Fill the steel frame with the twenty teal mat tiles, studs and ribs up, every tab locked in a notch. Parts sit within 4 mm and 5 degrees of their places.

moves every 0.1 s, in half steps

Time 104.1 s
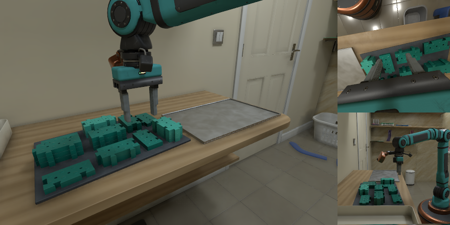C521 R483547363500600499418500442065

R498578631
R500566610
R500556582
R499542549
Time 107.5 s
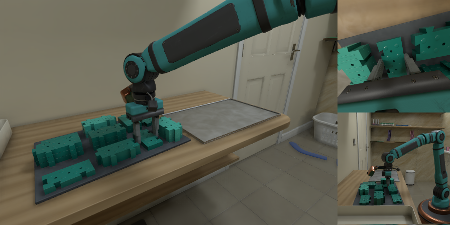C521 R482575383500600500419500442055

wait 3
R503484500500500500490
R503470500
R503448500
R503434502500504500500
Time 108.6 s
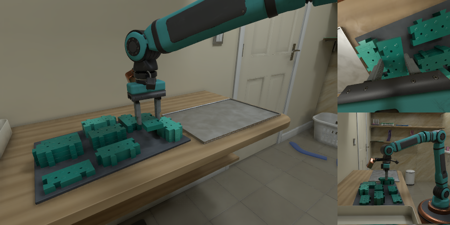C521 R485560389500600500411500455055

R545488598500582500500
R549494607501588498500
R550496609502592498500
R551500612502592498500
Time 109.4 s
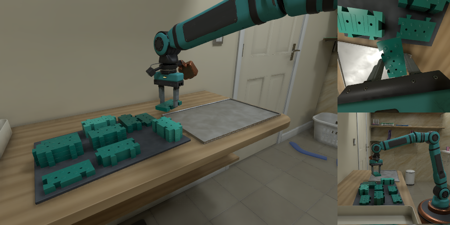C521 R501560425499600499418500557055

R537538578500564497500
R526540553501546499500
R516534528502526501500
R508524510
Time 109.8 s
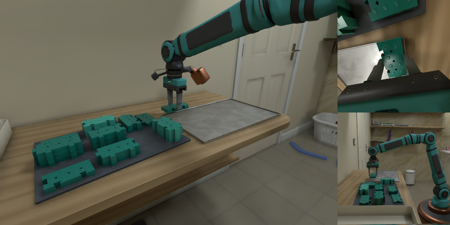C521 R507568439500600500447500585055

R501512503
R500504500501500498500
hold
hold
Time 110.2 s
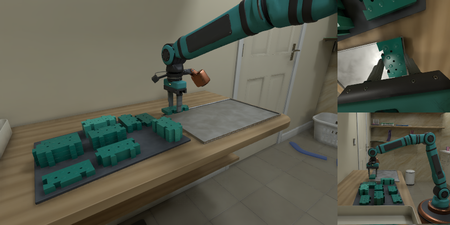C521 R507570440500600500448500585055

hold
R501498498
R500502500
R499504502
R500506504
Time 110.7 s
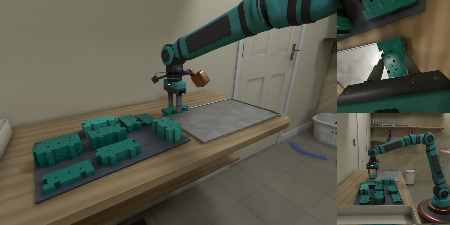C521 R507571440500600500448500585055

R500506504
R501508503
R500508500
R501508498
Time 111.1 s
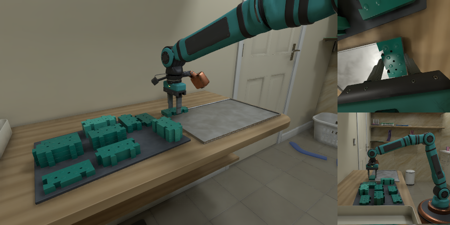C521 R507573441500600500448500585055

R501508498
R501510498
R501510498
R501510498
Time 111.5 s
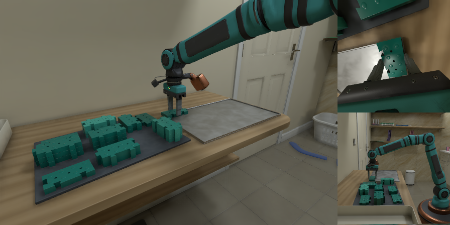C521 R507574441500600500448500585055

R503506499
R503506499
hold
hold
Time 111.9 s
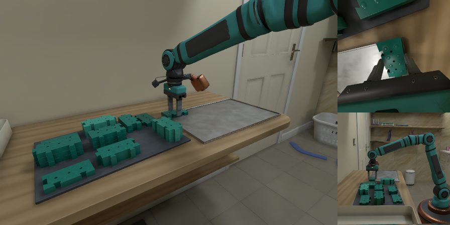C521 R507575441499600500448500585055

hold
R501496498500500500500
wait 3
R501498498500500500510
hold
hold
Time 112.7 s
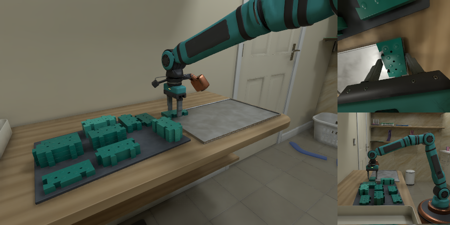C521 R507575441499600500448500585065

hold
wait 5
R502484501
R500472500501500498460
R491474492
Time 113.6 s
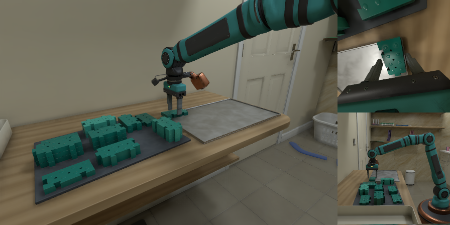C521 R506572441500600500448500585054

R481486486
R472496481
R472498481
R482498487
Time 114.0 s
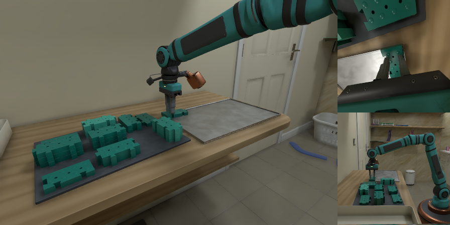C521 R502572438500600500448500585025

hold
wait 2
R501498498
R501502498
R501504498
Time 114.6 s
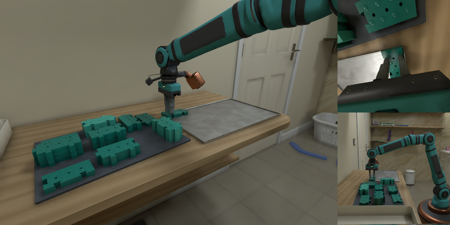C521 R501572437500600500448500585025

R501506498
R501506498
R501510498
R501512498
R501516498
R501498498
hold
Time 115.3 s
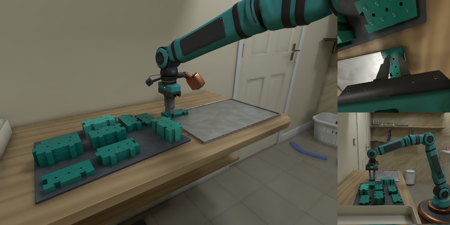C521 R501573437500600500448500585025

hold
hold
hold
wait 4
R498486496500496500540
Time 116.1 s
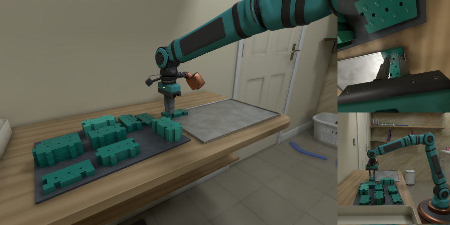C521 R501573437500600500448500585025

R492472493500488500500
R475452483500468500500
R458442473499448502500
R438446460499428502500
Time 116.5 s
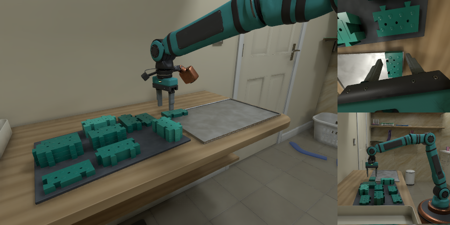C521 R495564434500600500430500571065

R426458454500412500500
R418476447500404500500
R416488445500400500500
R416494445499400503500
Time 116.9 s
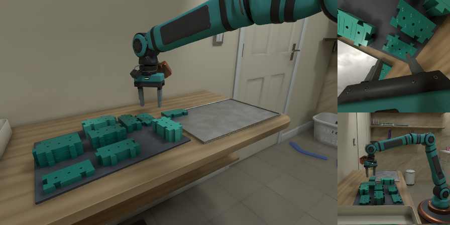C521 R480560424501600500402501518065

R417496445501400502500
R419498447500404502500
R425502451500412502500
R443506462500430502500
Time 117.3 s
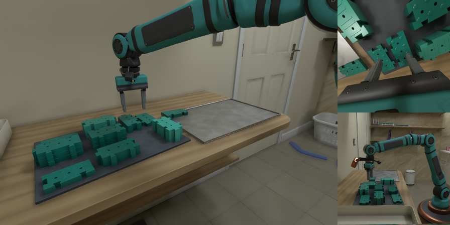C521 R465561415501600500409501459065

R461510474499452502500
R480512487499474502500
R492510493
hold
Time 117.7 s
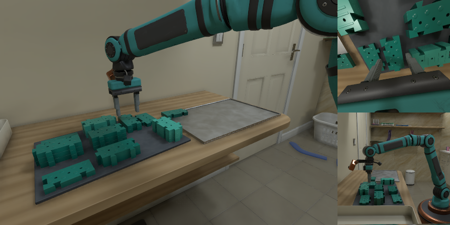C521 R461563413500600500417500444065

hold
hold
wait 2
R503504499
R502514501
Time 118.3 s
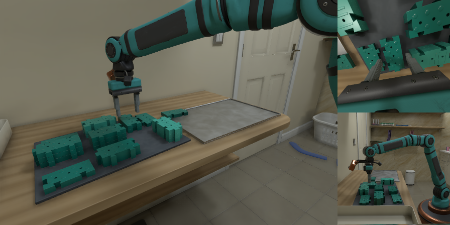C521 R461563413500600500417500444065

R503522502
R503526502
R503526499
R503524499
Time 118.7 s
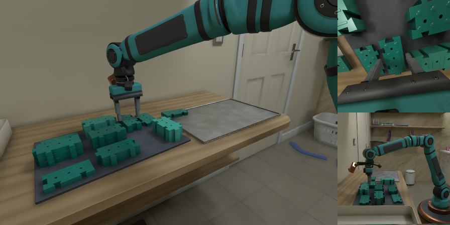C521 R461568413500600500417500444065

R501518498
R503512499
hold
hold
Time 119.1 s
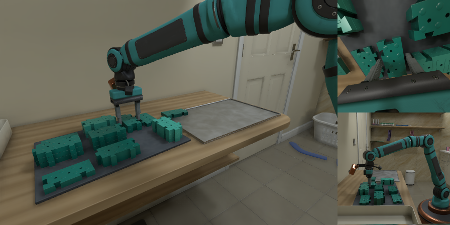C521 R461572413500600500417500444065

hold
R503496499500500500482
hold
hold
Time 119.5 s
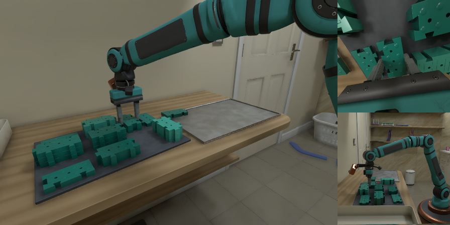C521 R461572413500600500417500444055

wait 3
R502484501
R505470503500504500500
R518452509500512500500
R536442519500522500500
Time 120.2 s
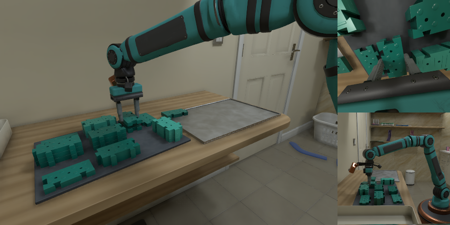C521 R462568414500600500415500447055

R563442535500538500500
R587452550500554500500
R605470563500568500500
R613486568500574500500
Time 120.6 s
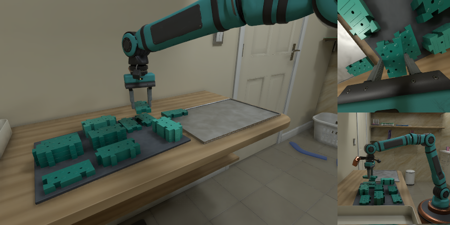C521 R476559422499600499403499476055

R617496569500576498500
R618498569500576498500
R618498570500576498500
R619498571502578498500
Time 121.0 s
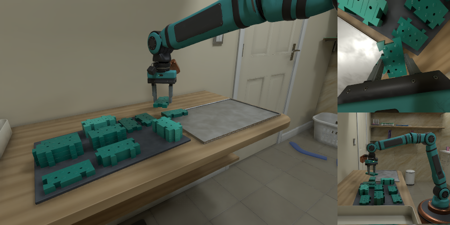C521 R497559435499600499403499524055

R618504572501578498500
R617508571501576497500
R614518568502572499500
R604530561502568499500
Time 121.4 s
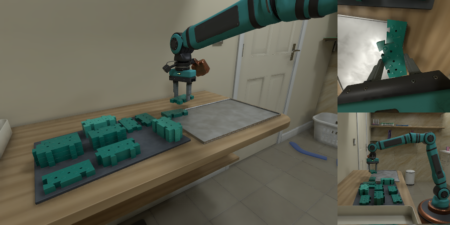C521 R518561448499600500426500567055

R584538548501554499500
R558540534500538497500
R531536518498520499500
R514526507
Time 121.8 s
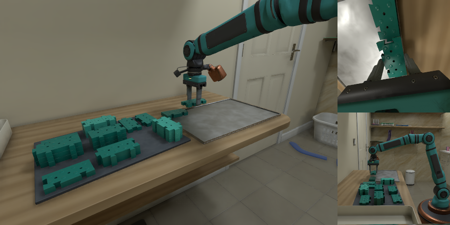C521 R530568455500600499447500585055

R504512500500502500500
hold
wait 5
R499498497
hold
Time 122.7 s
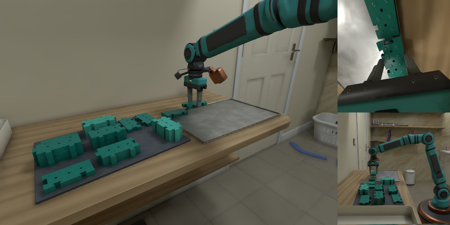C521 R531570455500600499448500585055

hold
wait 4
R498500499
R497504498
R498508496
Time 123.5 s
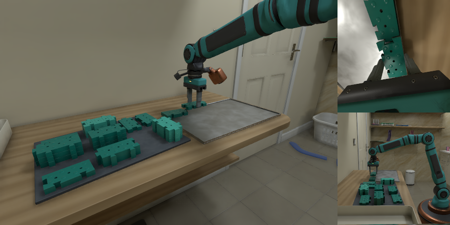C521 R530571455500600499448500585055

R498508496
R499508497
R500508500
R501510498
